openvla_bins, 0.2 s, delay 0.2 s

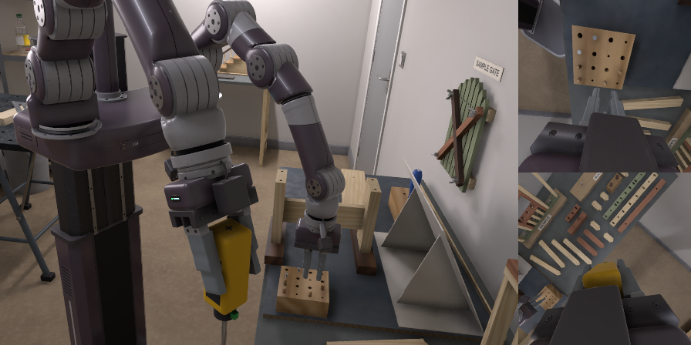R -32 119 526, 23 96 13, -69 26 -67, 46. L 121 225 999, -6 91 41, 98 13 -15, 19. Base. Camera 1572, 6 -91 -41

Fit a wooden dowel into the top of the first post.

128 128 128 128 128 128 98 128 128 128 128 128 128 52 128 128 128
